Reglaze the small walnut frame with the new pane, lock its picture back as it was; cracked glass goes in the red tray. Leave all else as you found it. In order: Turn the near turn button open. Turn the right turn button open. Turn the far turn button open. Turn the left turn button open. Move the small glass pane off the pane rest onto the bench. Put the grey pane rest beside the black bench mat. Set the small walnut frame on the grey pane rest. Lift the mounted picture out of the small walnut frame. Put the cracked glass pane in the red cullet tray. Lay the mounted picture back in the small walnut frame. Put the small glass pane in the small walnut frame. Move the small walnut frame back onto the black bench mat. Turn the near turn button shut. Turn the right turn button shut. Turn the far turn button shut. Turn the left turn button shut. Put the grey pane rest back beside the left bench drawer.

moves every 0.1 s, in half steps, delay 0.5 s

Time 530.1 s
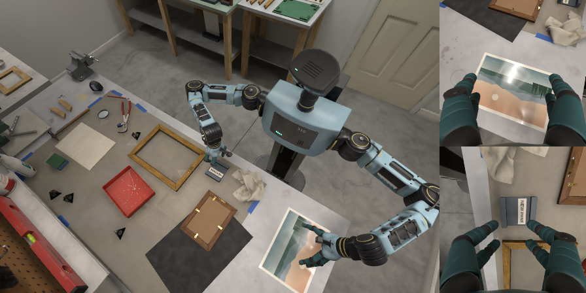C560 R479733368500600500445500416044t518470631i519530631m481530631r481470631e456696438 L567728272446583514525500597112t519566631i519434631m481434631r481566631e662693303

hold
hold
hold
R502500500
hold
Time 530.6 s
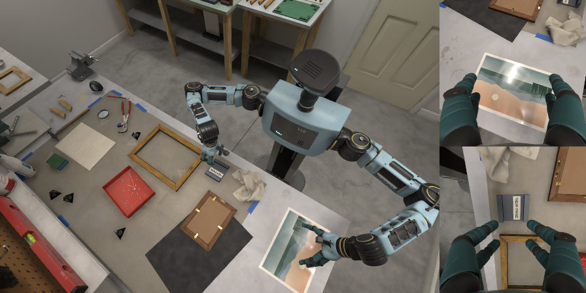C560 R477728366500600500445500416044t518470631i519530631m481530631r481470631e456696436 L567728272446583514525500597112t519566631i519434631m481434631r481566631e662693303

hold
R502498502
R502498502
hold
hold
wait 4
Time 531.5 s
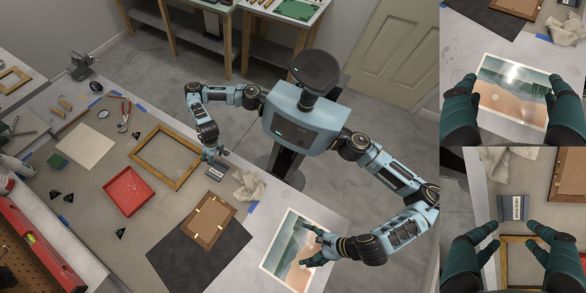C560 R477728366500600500445500416044t518470631i519530631m481530631r481470631e456696436 L567728272446583514525500597112t519566631i519434631m481434631r481566631e662693303

hold
hold
hold
hold
